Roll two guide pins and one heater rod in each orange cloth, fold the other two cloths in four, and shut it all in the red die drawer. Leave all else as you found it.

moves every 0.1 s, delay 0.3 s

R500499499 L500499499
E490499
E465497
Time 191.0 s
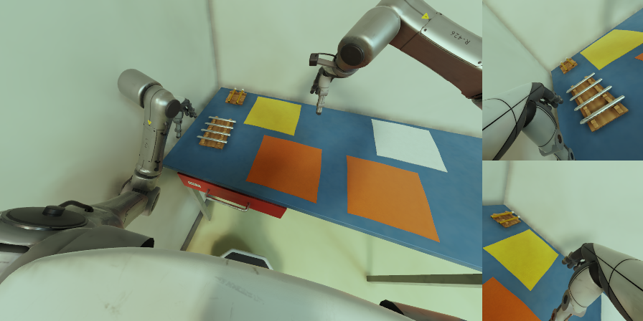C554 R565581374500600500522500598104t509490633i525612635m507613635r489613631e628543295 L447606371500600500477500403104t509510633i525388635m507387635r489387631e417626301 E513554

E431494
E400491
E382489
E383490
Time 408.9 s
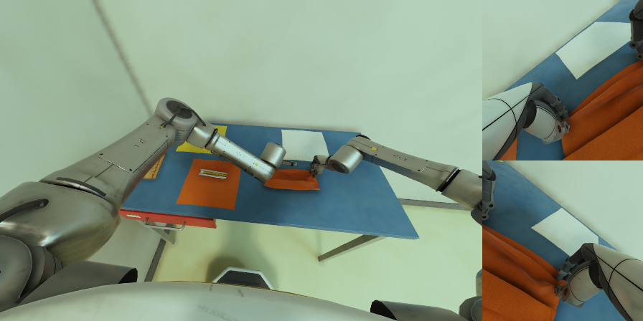C550 R589662362499600491510509599005t517542632i524561634m506567635r489561632e640576278 L535662367500599489491489401000t518453632i525439635m507439634r489442631e454568338 E506550

R498489494502500500500t500507498i499495499 L498489494502500500500t500493498
R498489494502500500500t500507498m500498500 L498490494502500500500t500493498
R498490494t500507497i499494498r500499500 L498491494502500499500t500493497i499507498m500502500
R498491493501500500500t500508497i499493498m500498499r500499500 L497491493t500493497
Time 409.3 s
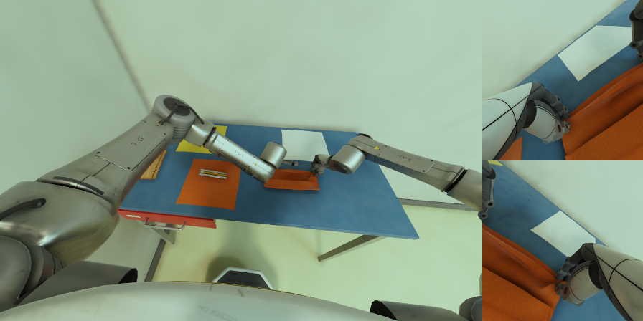C550 R589658361500600494510506599002t518545632i524561634m506564634r489560632e641575277 L535658365500600492491492401000t518453632i525438635m507440634r489443631e452566338 E506550

R498491492501500500500t500508497m500498499 L498491493501500500500t500493497r500501500e499494501
R499491492501500500500t500508497r500499500 L498491492t500492497e501494501
R499492491501500500500t500508498 L498492491501500500500t500492497m500502499e501494501
R498493491t500508498 L499492491t500492497i498507497
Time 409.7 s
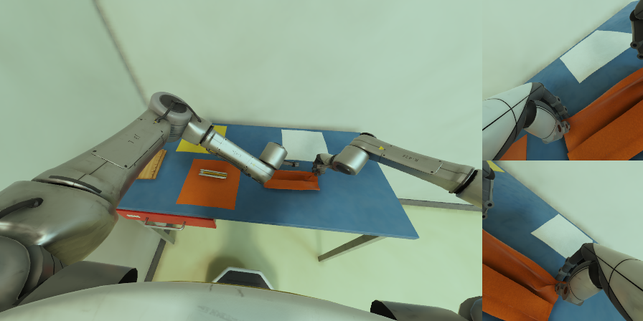C550 R589654358500600496510504599001t518544632i524560635m506563634r489559632e643572274 L535654363500600494491494401000t518454632i525439635m507440634r489443631e451563339 E506550

R498493491501500499500t500508498 L498493491501500500500t500492497
R498494490502500499500t500509497m500498500r500499500 L498494491502500500500t500492497
R498495489t500509497i499492498 L498495489t500492497
R498495489501500500500t500509496i499492497m500497499 L497495488501500500500t500492497
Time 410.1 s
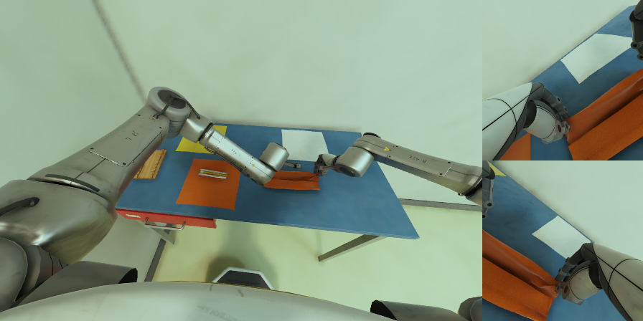C550 R588651355500600498510503599001t518545633i524561635m506563634r489558632e644571272 L534651360500600496491496401000t518454632i525439635m507440634r489444631e451561339 E506550

R498496491t500509497r500499500 L498496490501500500500t500492497
R498498494t501510497i499492497m500497499 L498498495t500492497
Rt500510496 Lt500492497i499508498
R499499499t500510496 Lt500492497
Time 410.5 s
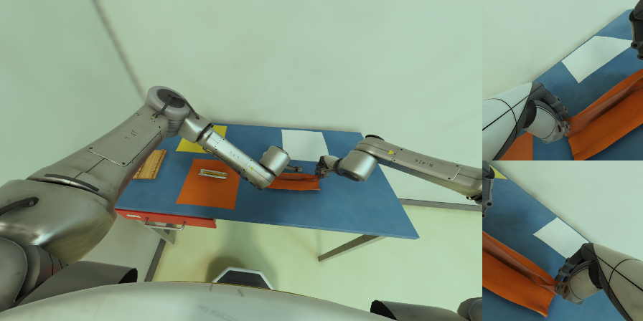C550 R588649351500600500510500599001t518544633i524560635m506562635r489557632e646569270 L534649356500600498491498400000t518454632i524439635m507440634r489444631e450561339 E506550

Rt500510496i499491497 Lt500492497
Rt500510497 Lt500492497
Rt500510497 Lt500491497
Rt501510496 Lt500491497
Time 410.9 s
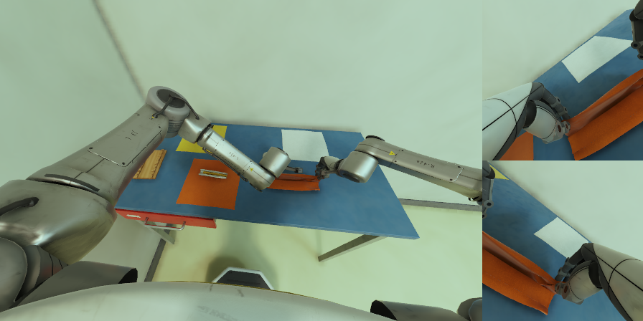C550 R588649351500600500510500599000t518545633i524561635m506562635r489557632e646569269 L534649355500600498491498400000t518454632i525439635m507440634r489444631e450561339 E506550

Rt501510496m500497499r500499500 Lt500491497
Rt501510496 Lt500491496m499502499r500501500
Rt501510496 Lt500491496
R499497498t501510496 L499498498t500491496
